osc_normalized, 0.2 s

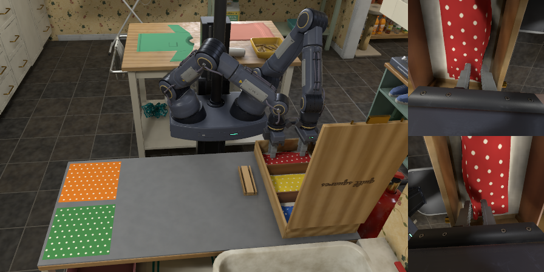R 383 178 32, 7 0 -100, 100 1 7, 20. L 382 303 31, 7 0 -100, -100 -1 -7, 20. Base. Camera 1397 -220 946, -78 9 -62, 10 99 2

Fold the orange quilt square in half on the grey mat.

[-0.005, 0.000, 0.134, 0.000, 0.000, 0.000, 0.64, -0.004, -0.005, 0.134, 0.010, 0.007, 0.001, 0.64, 0.000, 0.000, 0.000]
